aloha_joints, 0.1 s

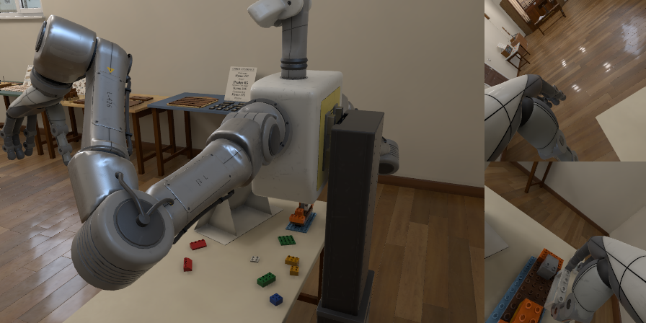R joints -39 36 5 105 -1 -70 101, 168 -663 117, 1 0 -100, -5 -100 0, 37, tips 13 14 134, 16 87 135, 7 48 68, -11 47 60. L joints -3 83 48 139 93 -99 44, 402 450 667, 0 0 -100, -100 0 0, 104, tips 9 10 133, 25 -112 135, 6 -113 135, -11 -113 131. Torso joints 905. Base. Camera -241 974 917, 38 -86 -34, -92 -40 -2
[-0.052, 1.446, 0.836, 2.433, 1.618, -1.723, 0.769, 1.00, 0.009, 0.010, 0.133, 0.025, -0.112, 0.135, 0.006, -0.113, 0.135, -0.011, -0.113, 0.131, -0.684, 0.637, 0.086, 1.840, -0.026, -1.219, 1.765, 0.36, 0.013, 0.014, 0.134, 0.016, 0.087, 0.135, 0.007, 0.048, 0.068, -0.011, 0.047, 0.060, 0.905, 0.000, 0.000, 0.000]

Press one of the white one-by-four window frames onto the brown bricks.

[-0.052, 1.445, 0.836, 2.433, 1.618, -1.723, 0.768, 1.00, 0.009, 0.010, 0.133, 0.025, -0.112, 0.135, 0.006, -0.113, 0.135, -0.011, -0.113, 0.131, -0.661, 0.615, 0.068, 1.779, -0.054, -1.178, 1.771, 0.22, 0.014, 0.044, 0.128, 0.019, 0.058, 0.130, 0.007, 0.048, 0.069, -0.011, 0.046, 0.061, 0.905, 0.000, 0.000, 0.000]
